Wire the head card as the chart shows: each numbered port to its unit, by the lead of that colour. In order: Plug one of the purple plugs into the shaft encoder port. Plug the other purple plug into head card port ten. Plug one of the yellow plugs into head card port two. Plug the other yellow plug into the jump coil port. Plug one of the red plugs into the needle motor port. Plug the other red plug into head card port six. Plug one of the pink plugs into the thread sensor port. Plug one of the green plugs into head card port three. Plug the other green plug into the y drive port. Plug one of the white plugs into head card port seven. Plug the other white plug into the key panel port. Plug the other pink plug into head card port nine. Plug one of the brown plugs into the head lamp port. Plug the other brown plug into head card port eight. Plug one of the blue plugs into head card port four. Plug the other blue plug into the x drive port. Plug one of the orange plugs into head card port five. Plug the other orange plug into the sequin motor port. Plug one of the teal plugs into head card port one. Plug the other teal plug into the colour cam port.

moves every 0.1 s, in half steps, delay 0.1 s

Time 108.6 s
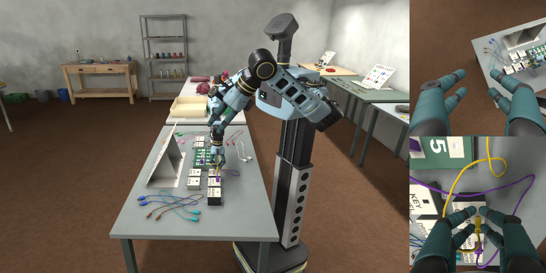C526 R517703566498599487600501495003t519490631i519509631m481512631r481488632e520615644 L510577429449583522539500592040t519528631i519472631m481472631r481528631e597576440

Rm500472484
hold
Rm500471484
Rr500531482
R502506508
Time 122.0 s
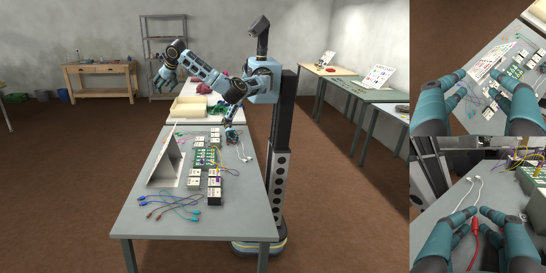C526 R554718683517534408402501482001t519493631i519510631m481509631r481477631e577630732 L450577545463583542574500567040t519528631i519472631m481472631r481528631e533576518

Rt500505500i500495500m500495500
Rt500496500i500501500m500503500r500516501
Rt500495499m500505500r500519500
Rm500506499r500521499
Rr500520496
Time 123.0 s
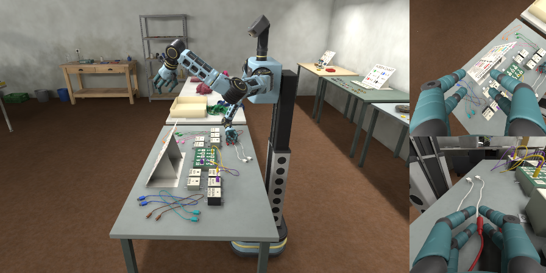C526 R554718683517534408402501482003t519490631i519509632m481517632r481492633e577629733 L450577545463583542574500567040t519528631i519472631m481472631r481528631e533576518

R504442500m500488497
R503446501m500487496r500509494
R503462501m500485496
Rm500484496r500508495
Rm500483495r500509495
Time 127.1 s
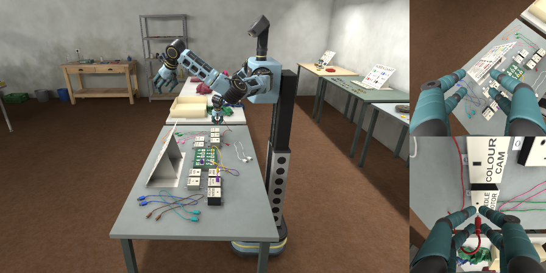C526 R524692714502595532400500505003t519490631i519509631m481511632r481489632e572610748 L450577545463583542574500567040t519528631i519472631m481472631r481528631e533576518

Rm500476488
Rr500527485
hold
R502508499m500475487e493500499
R504526498r500527484
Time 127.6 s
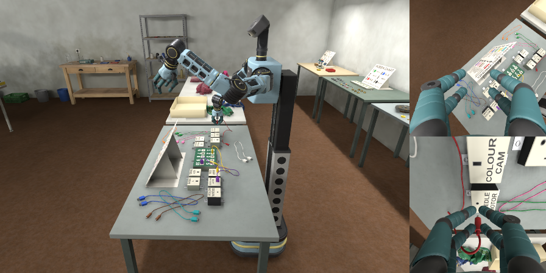C526 R524692714502595532400500505003t519490631i519509631m481512632r481489632e572610748 L450577545463583542574500567040t519528631i519472631m481472631r481528631e533576518

R504544498502500499500
R504554500m500474487
R503550501m500474486r500528484
R503536501
R502522499m500473486
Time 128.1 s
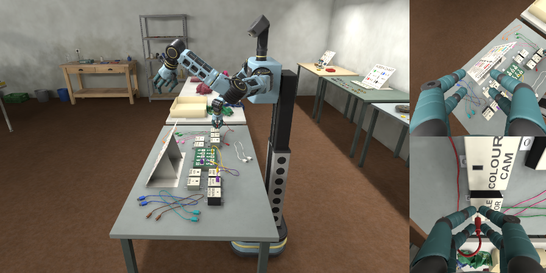C526 R525701714502594533400501505003t519490631i519509631m481512632r481489631e570613746 L450577545463583542574500567040t519528631i519472631m481472631r481528631e533576518

R502512499r500528483
R503508501m500473485
R503506501
R503506501493500499500m500472485r500529483
R503504501482500500500
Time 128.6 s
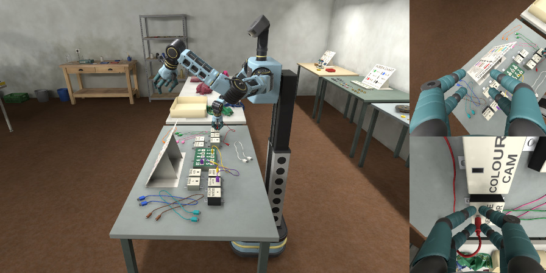C526 R525703714502594533400501505003t519490631i519509631m481512632r481489631e570615745 L450577545463583542574500567040t519528631i519472631m481472631r481528631e533576518

R502500504469500501500m500472484
R504498507462500502500m500471484
R504500507465500502500
R503500505476502501500r500529482
Rm500471483r500530482
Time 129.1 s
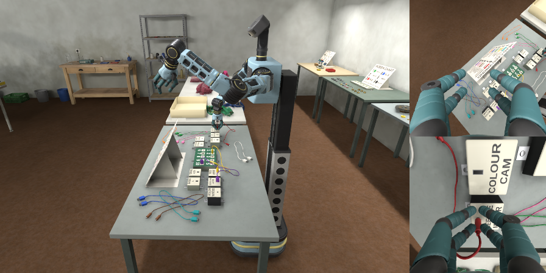C526 R525703714501599515400501505003t519490631i519509631m481512632r481489631e573609749 L450577545463583542574500567040t519528631i519472631m481472631r481528631e533576518

Rm500470483
hold
hold
R504508498
R504512498m500469482
R504516498r500531481
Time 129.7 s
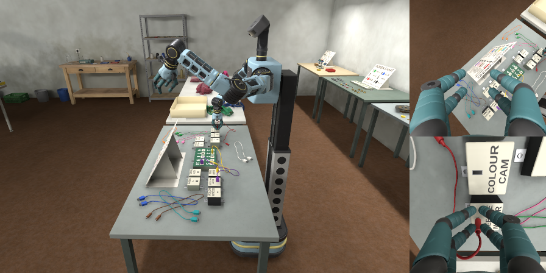C526 R524703714502599511400501505003t519490631i519509631m481511632r481489631e574608750 L450577545463583542574500567040t519528631i519472631m481472631r481528631e533576518

R504520498
R504522498
R503522501m500468481
R503516501
hold
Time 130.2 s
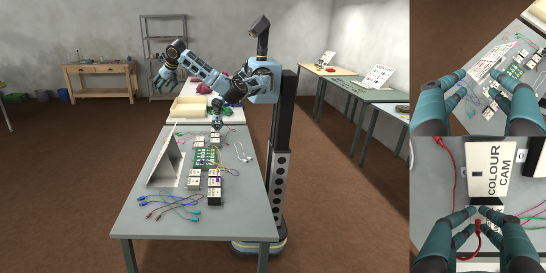C526 R524704714502599512400501505003t519490631i519509631m481511631r481489631e574609749 L450577545463583542574500567040t519528631i519472631m481472631r481528631e533576518

Rm500468481r500532481 L501498506
R504514503496498500500
hold
hold
R504514503496500500500m500467480r500533480
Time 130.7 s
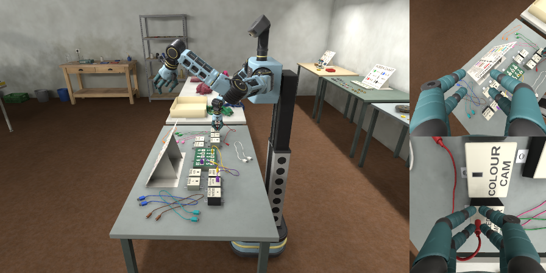C526 R524704714501599512400501505003t519490631i519509631m481511631r481489631e574609749 L451577545463583542574500567040t519528631i519472631m481472631r481528631e533576518

hold
R504510503
R504502503
R504498503
R504498503m500466480r500534480
R504498503
Rr500534479
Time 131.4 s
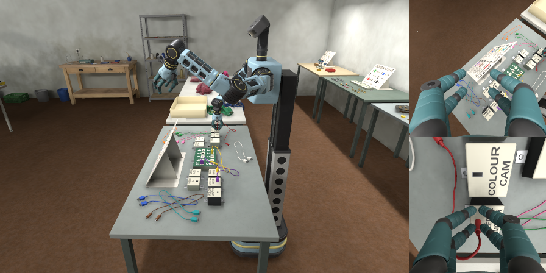C526 R524704714501599511400501505003t519490631i519509631m481511631r481489631e574609749 L450577545463583542574500567040t519528631i519472631m481472631r481528631e533576518

R504502503
R503506501
R503510501t500488500i500512500m500477484r500523483
Rt500485500i500516500m500482486r500518485
Rm500485487r500515486
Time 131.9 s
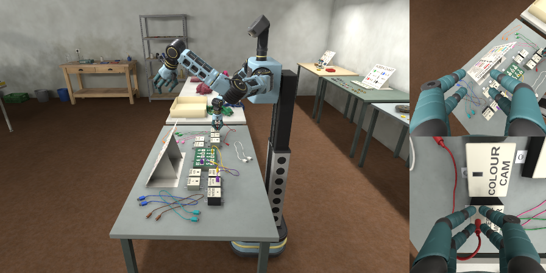C526 R525704714501599511400501505006t519488631i519511632m481511632r481489632e574608749 L450577545463583542574500567040t519528631i519472631m481472631r481528631e533576518

Rm500487489r500513488
R503502501m500489491r500511491
Rt500499500m500491494r500509494
Rm500493496r500507496
Rm500495498r500505498
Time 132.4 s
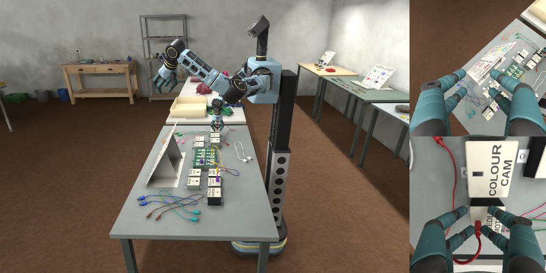C526 R525705714501599510400501505034t519475631i519525632m481512626r481488626e574609749 L450577545463583542574500567040t519528631i519472631m481472631r481528631e533576518

Rm500497499r500502499
Rm500500501r500500501
Rm500502501r500498501
Rm500504502r500496502
Rm500505503r500494503
Rm500507503r500491503
Rm500508503r500491503
Rm500507502
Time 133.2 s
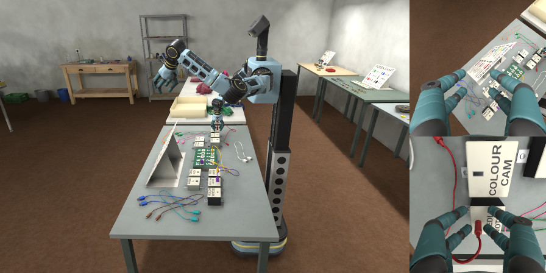C526 R525705714501599510400501505034t519475631i519525632m481519630r481480630e574609749 L450577545463583542574500567040t519528631i519472631m481472631r481528631e533576518

hold
hold
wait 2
R503472501
R504440498496500502500
R509398486490496503500
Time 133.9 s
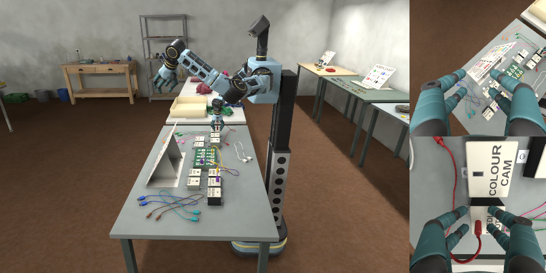C526 R525704714501599510400501505034t519475631i519525632m481524631r481476631e574608749 L450577545463583542574500567040t519528631i519472631m481472631r481528631e533576518

R517380468480490501500
R534394435475474500500
R548428407474456498500
R554462404475438495500
R551482417477426494500
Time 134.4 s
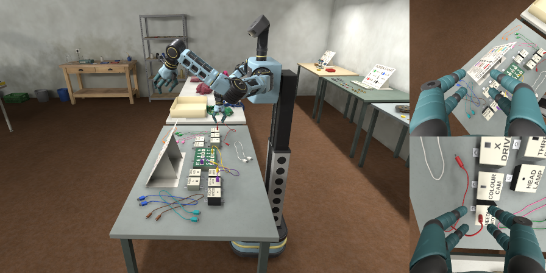C526 R529685705499600499400499493034t519475631i519525632m481525631r481476631e578595754 L450577545463583542574500567040t519528631i519472631m481472631r481528631e533576518

R543492435479420491500
R537502445481418490500
R537524442483422489500
R540552434483428489500
R538584426487444489500
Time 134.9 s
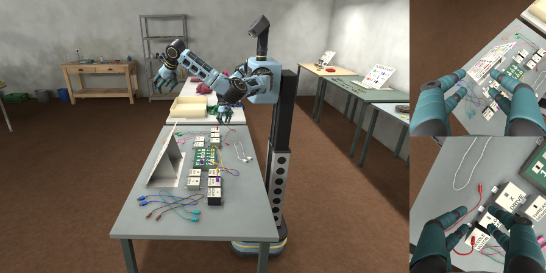C526 R537683691510599487418500443034t519475631i519525632m481525631r481476631e576599753 L450577545463583542574500567040t519528631i519472631m481472631r481528631e533576518

R537606424491460491500e471598445
R533606433495474494500
R526590446496484497500
R516556467
R510528484
